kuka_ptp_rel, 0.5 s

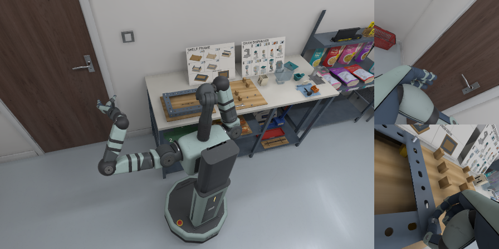R joints 159 -8 2 131 27 -11 57, 421 -297 884, -1 0 -100, 48 -88 -1, 2, tips 13 27 91, 16 48 92, 6 37 60, -8 34 53. L joints 159 83 79 125 85 21 61, 463 396 1181, 93 -38 -5, -34 -88 34, 81, tips 13 10 103, 18 -89 104, 3 -89 105, -11 -90 102. Torso joints 600. Base. Camera -537 438 2081, 55 -31 -77, -45 -89 4

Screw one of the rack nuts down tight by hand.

R: PTP_REL {A1 -0.07, A2 0.02, A3 -0.05, A4 -0.06, A5 -0.02, A6 0.04, A7 -0.03}
R: GRIP(8.2)
R: SET_thumb({thumb_x -3.5, thumb_y -9.6, thumb_z 1.8})
R: SET_index({index_x -0.7, index_y 11.2, index_z 2.1})
L: PTP_REL {A1 0.02, A2 -0.02, A3 0.02, A4 0.03, A5 0.04, A6 -0.01, A7 0.05}
